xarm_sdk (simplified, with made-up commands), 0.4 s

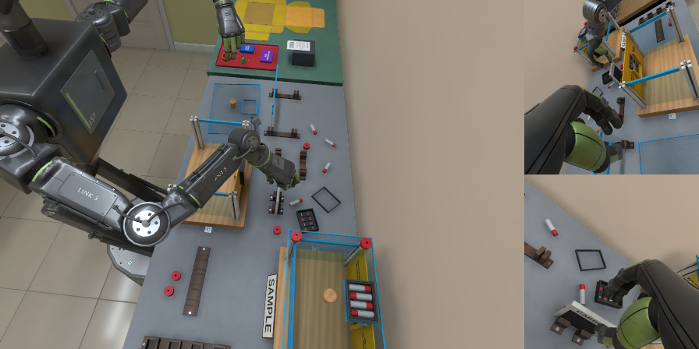R 608 -53 152, 0 0 -100, 100 1 0, 37, tips 15 21 124, 24 73 126, 6 73 125, -10 40 66, -21 39 60. L 394 336 315, 4 -9 -100, -43 90 -9, 16, tips 15 -31 124, 24 -63 125, 6 -62 125, -10 -40 66, -22 -39 60. Base. Camera 581 -520 892, -3 55 -83, 99 10 3
right.set_servo_cartesian([608.4, -52.8, 151.6, 180.0, 0.1, 90.5])
right.set_gripper_position(324)
right.move_thumb(14.9, 21.2, 124.1)
right.move_index(24.0, 72.6, 125.6)
right.move_middle(6.4, 73.1, 125.4)
right.move_ring(-9.8, 40.2, 66.2)
right.move_little(-21.2, 38.9, 59.5)
left.set_servo_cartesian([394.4, 336.4, 314.8, -174.6, 0.0, -154.3])
left.set_gripper_position(142)
left.move_thumb(14.8, -31.3, 124.1)
left.move_index(23.7, -62.5, 125.1)
left.move_middle(6.1, -62.2, 124.7)
left.move_ring(-9.8, -39.9, 65.9)
left.move_little(-21.5, -38.8, 59.8)
base.move(0.0, 0.0, 0.0)

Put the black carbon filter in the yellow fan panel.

right.set_servo_cartesian([609.0, -53.0, 147.9, 180.0, 0.0, 90.3])
right.set_gripper_position(323)
right.move_thumb(14.5, 21.3, 124.2)
right.move_middle(6.3, 73.1, 125.4)
right.move_ring(-9.8, 40.2, 65.6)
right.move_little(-20.9, 38.8, 59.6)
left.set_servo_cartesian([393.5, 336.8, 312.6, -174.9, 0.0, -155.0])
left.move_thumb(14.9, -30.6, 124.1)
left.move_index(24.4, -63.2, 125.2)
left.move_middle(6.1, -62.1, 124.8)
left.move_ring(-9.9, -39.9, 65.8)
left.move_little(-21.3, -38.7, 59.8)
